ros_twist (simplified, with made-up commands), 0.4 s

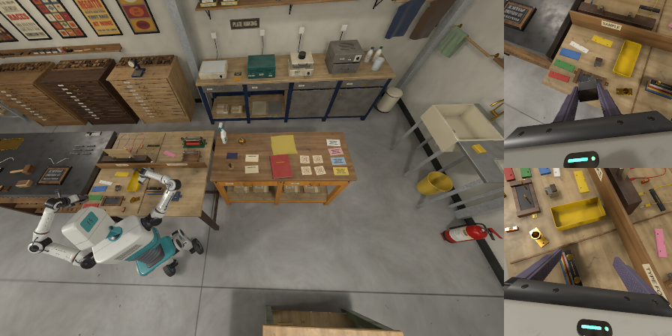R 508 -297 181, 47 22 -86, 42 -91 0, 128. L 515 147 341, 50 -7 -86, -14 -99 0, 44. Base. Camera -724 -714 1601, 43 -25 -86, -59 -80 -6

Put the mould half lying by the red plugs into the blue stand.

right_twist: {linear: {x: 0.001, y: 0.002, z: 0.000}, angular: {x: 0.00, y: 0.00, z: 0.00}}
right_gripper: {position: 0.128}
left_twist: {linear: {x: -0.001, y: 0.002, z: 0.000}, angular: {x: 0.00, y: 0.00, z: 0.00}}
left_gripper: {position: 0.032}
cmd_vel: {linear: {x: 0.023, y: 0.000}, angular: {z: -0.072}}
